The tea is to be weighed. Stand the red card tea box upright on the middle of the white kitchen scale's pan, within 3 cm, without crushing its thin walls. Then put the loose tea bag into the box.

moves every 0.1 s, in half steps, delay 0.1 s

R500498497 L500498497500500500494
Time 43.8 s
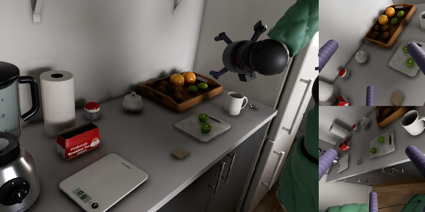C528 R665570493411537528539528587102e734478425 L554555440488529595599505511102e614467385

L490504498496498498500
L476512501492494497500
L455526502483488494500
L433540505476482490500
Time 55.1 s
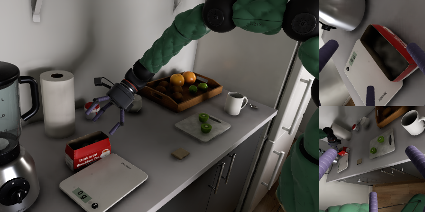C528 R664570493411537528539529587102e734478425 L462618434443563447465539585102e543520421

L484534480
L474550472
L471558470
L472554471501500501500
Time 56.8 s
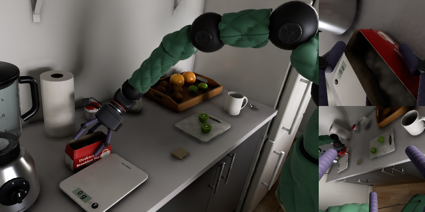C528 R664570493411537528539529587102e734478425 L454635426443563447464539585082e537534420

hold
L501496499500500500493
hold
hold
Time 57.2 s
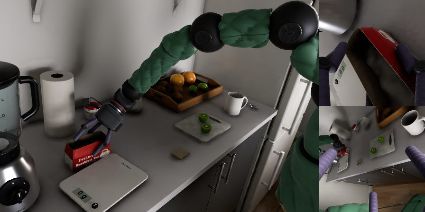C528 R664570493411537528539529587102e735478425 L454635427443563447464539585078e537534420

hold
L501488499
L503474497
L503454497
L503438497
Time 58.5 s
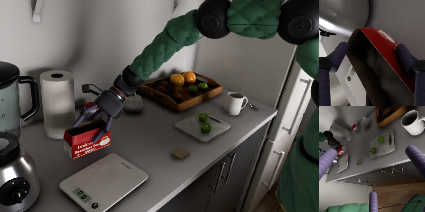C528 R664570493411537528539529587102e734478425 L454622427443563447465539585077e539524418

L546488450500512500500
L561484431501516501500
L578484414500518500500
L583484407500520500500
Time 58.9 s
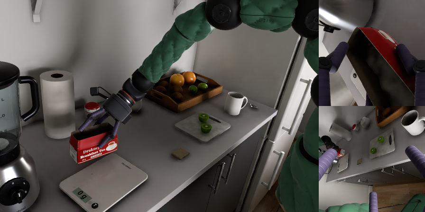C528 R664570493411537528539529587102e735478425 L462621418439563452471538588077e543517412

L576502417500518500500
L561524434500514500500
L538542458
L517550481
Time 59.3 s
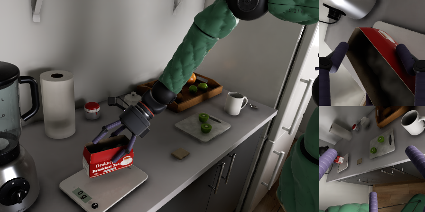C528 R665570493411537528539529587102e734478425 L475622405434563459481538590077e551509402

L504542493
L503530497
L501512499
hold
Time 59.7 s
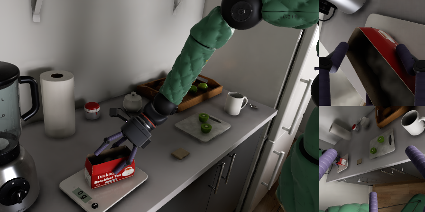C528 R664570493411537528539529587102e734478425 L475630403434563459481539590077e549514403

hold
hold
hold
L503500497500500500516
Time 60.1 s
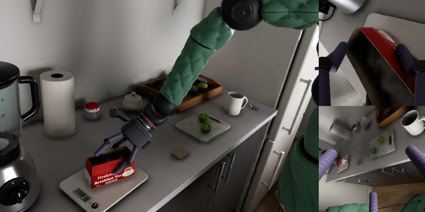C528 R665570493411537528539529587102e734478425 L475630403434563459481539590077e549515403

hold
hold
hold
L501494499
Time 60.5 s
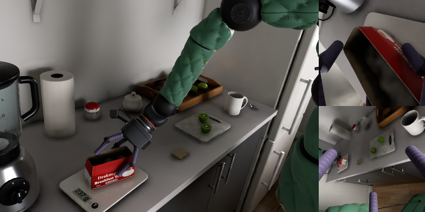C528 R664570493411537528539529587102e734478425 L476631403434563459481539590093e549515403

hold
L507486502
L515470507
L531444515
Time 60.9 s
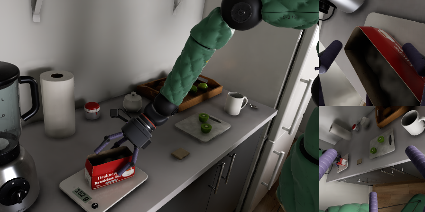C528 R664570493411537528539529587102e734478425 L476630403434563459481539590093e549515403

L548420524
L560418531500508500493
L566438534499520499500
L568470537500532497500
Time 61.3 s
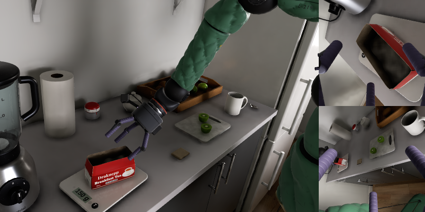C528 R665570493411537528539529587102e734478425 L484617409433563461483539591093e556505402

L568498537500540497500
L570512538500544497500
L571518537499546496500
L571518540499548496500
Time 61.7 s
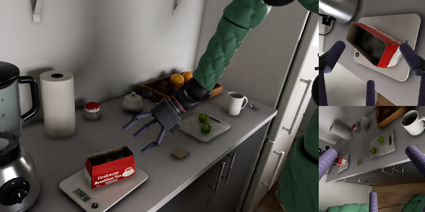C528 R665570493411537528539529587102e734478425 L496617416426564478506539592086e564500399

L571520537500548497500
L573520539500546497500
L573520539502546496500
L573520539502546496500
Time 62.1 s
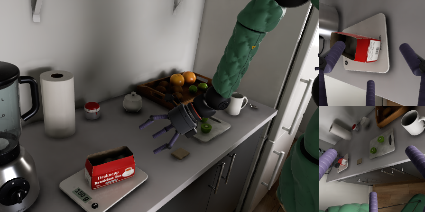C528 R665570493411537528539529587102e734478425 L507620422424565496530539587086e570499396

L571520537500548497500
L571520537500548497500e510506493
L573518539500548497500e503504497
L573518539500548494500e497506500
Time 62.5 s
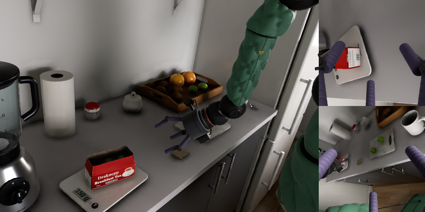C528 R665570493411537528539529587102e734478425 L521625430428567520557539573086e573500394

L573518539499548496500
L570518536500546497500
L568518534500544497500e480510511
L559514530500538497500e478510512
